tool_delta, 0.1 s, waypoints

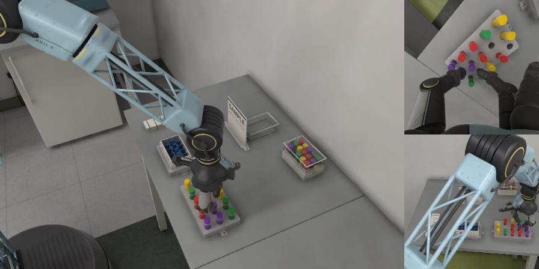R -13 817 607, 3 100 5, 37 -5 93, 24, tips 0 -25 176, 30 122 159, 0 23 178, -30 125 157. Base. Camera 910, -4 68 73, 100 5 0

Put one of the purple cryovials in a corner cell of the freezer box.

R501503505500500499499t500500500i500504496m500500500r500501499
